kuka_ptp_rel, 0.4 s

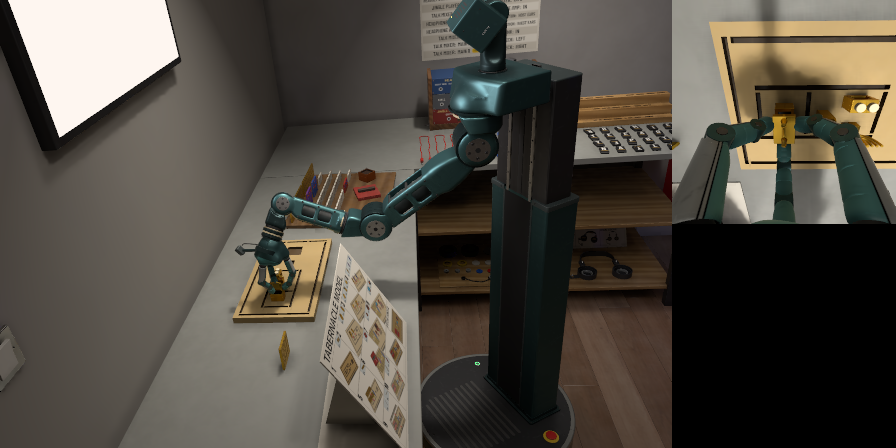R joints 29 46 67 33 -88 128, 607 -220 69, 2 -1 -100, -88 -48 -1, 26, tips 0 -22 152, 19 11 152, -18 10 152. Torso joints 605. Base. Camera 902 1112 992, -31 -82 -48, -91 41 -11

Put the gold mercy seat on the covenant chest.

PTP_REL {A1 0.24, A2 0.22, A3 -1.70, A4 0.71, A5 0.68, A6 -0.41}
GRIP(11.6)
